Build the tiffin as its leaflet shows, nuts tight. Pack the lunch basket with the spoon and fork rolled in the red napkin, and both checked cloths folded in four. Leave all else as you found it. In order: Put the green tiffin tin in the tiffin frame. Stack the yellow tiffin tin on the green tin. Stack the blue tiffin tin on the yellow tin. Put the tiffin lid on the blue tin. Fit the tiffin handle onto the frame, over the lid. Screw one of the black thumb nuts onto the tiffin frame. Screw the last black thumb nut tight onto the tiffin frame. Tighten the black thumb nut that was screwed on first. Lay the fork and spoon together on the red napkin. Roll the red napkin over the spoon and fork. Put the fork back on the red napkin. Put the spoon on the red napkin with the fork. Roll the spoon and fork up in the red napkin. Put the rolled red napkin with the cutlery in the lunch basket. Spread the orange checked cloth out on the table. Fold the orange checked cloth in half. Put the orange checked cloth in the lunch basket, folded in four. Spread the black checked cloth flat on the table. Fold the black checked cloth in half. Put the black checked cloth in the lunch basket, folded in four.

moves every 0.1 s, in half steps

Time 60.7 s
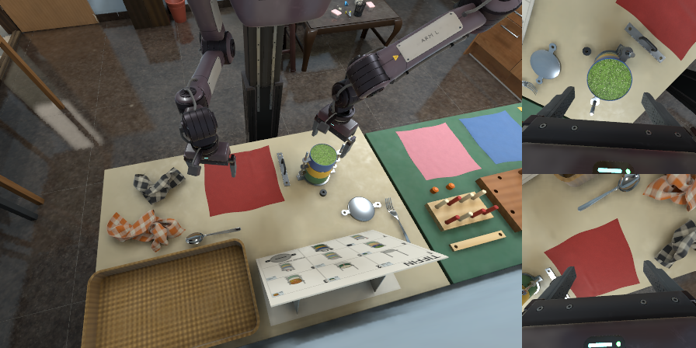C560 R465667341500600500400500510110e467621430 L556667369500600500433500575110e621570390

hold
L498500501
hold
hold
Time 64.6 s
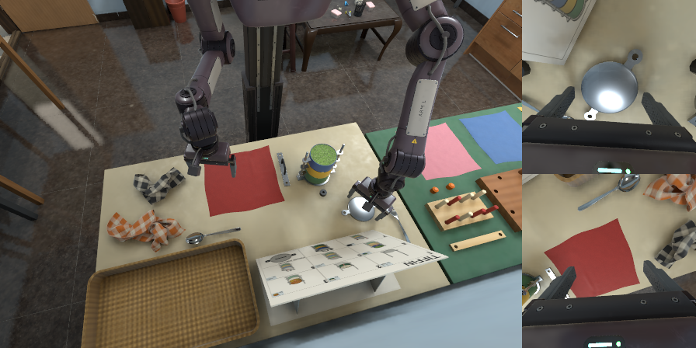C560 R465667341500600500400500510110e467621430 L593712332500600500432500574110e601589385

L499518503500500500500
L498506501
L499500503
hold
L501498502500500500460
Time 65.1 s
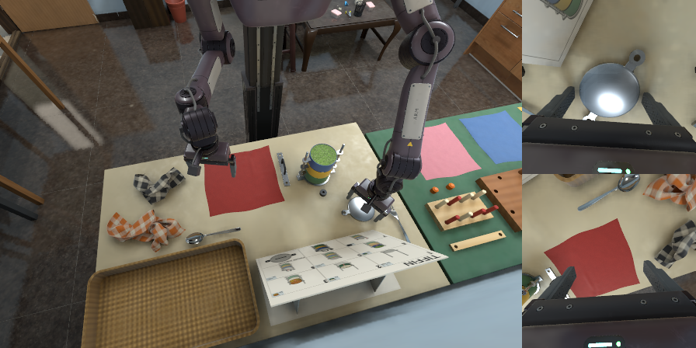C560 R465667341500600500400500510110e467621430 L593714331500600500432500573110e597591384

L499498503500500500460
L497498504500500500460
hold
hold
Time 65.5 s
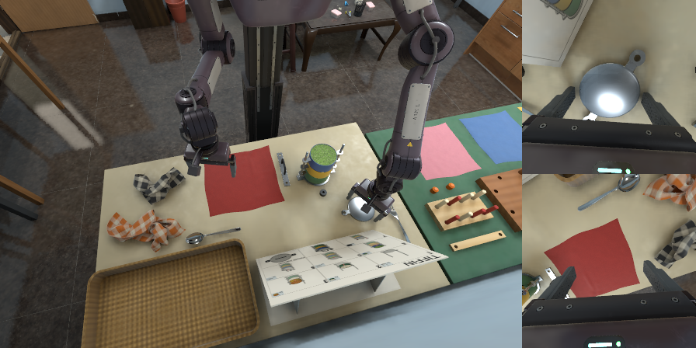C560 R465667341500600500400500510110e467621430 L593714331500600500432500573101e597591384

L499496503500500500460
L499496503499500498490
L499498503499500498490
L501498502500500500490
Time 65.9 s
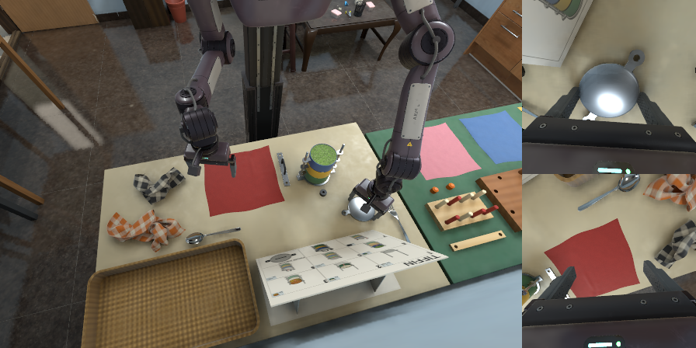C560 R465667341500600500400500510110e467621430 L593714331500600500432500573094e597591384

hold
hold
hold
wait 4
L498498505
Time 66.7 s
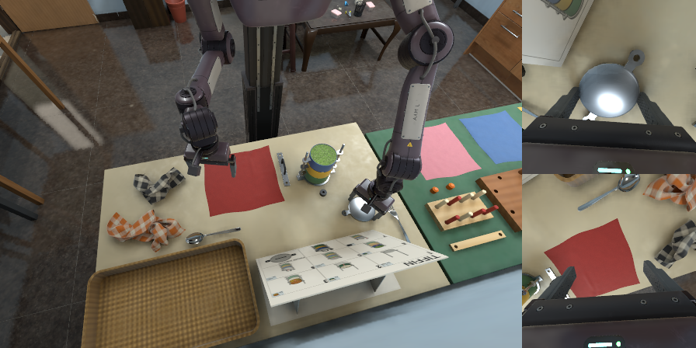C560 R465667341500600500400500510110e467621430 L593714331500600500432500573094e597591384

hold
L500498504
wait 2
L499486503
L499474503e523478497
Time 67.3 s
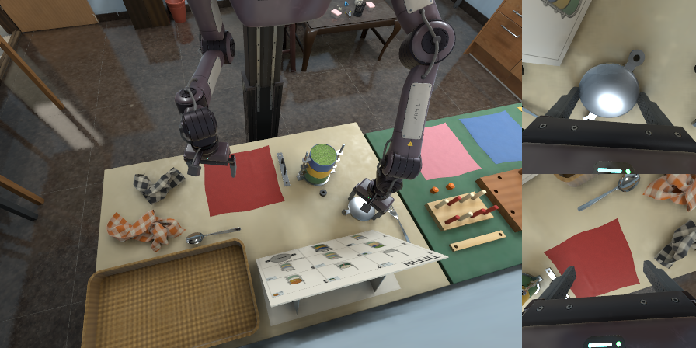C560 R465667341500600500400500510110e467621430 L593713332500600500432500573094e599590384

L499468503e527474496
L501470502e520480499
L501480502e509490500
Le499498498
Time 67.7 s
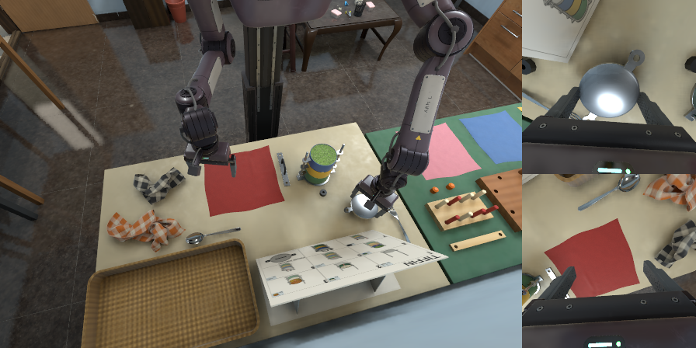C560 R465667341500600500400500510110e467621430 L594708332500600500432500573094e604586384

hold
hold
L496466504
L493434508
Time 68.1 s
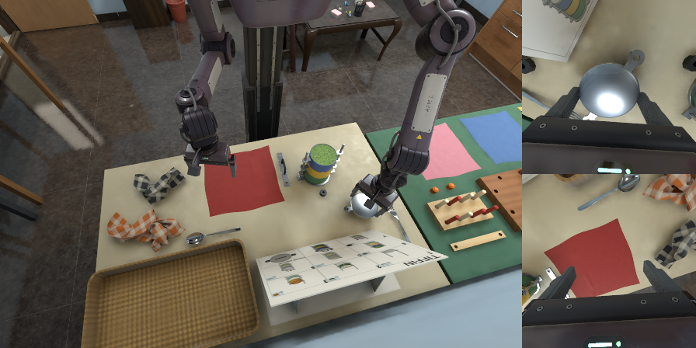C560 R465667341500600500400500510110e467622430 L593705332500600500432500573094e607584385

L494422510
L493424512
L494424510e533456508
L493424508e528456506
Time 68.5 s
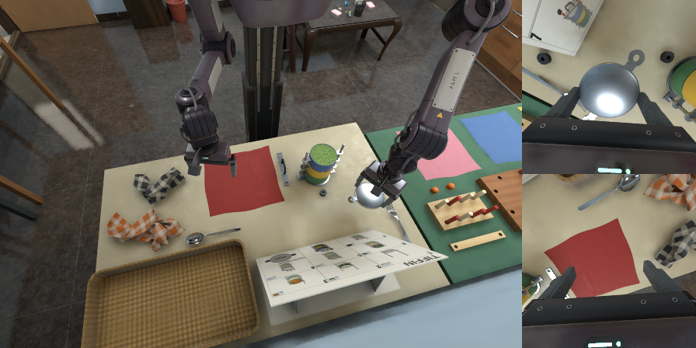C560 R465667341500600500400500510110e467621430 L592688334500600500432500573094e617574388

L493426508e523464506
L491426509e522466509
L491424509e520466508
L490430512e518468509
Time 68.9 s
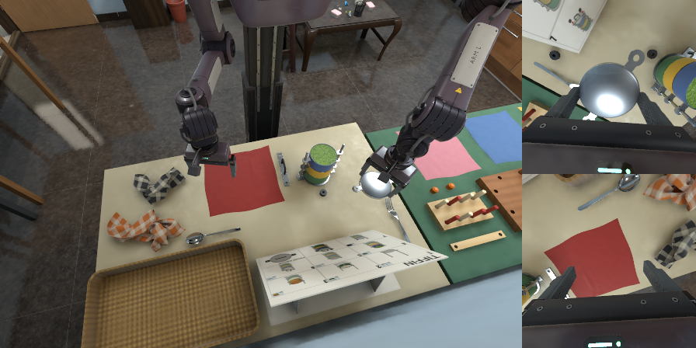C560 R465667341500600500400500510110e467621430 L590672335500600500432500573094e623565391

L474458528e514480511
L457486544
L449498550500498500500
L449498550
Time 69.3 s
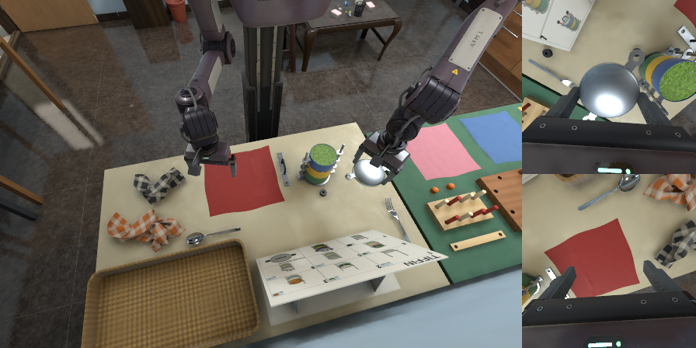C560 R465667341500600500400500510110e467621430 L583667343500600500432500573094e626564393

L449498550
L448498552
L448498552
L449498550500498500500
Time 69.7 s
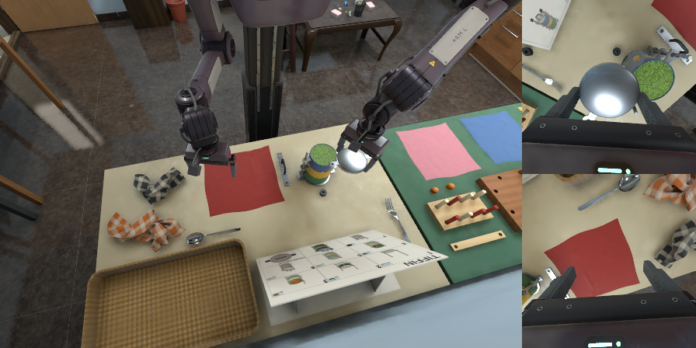C560 R465667341500600500400500510110e467621430 L572666354500600500431500573094e626566394

L449500550
L450500552e488508488
L450498552
L452498548500498500500
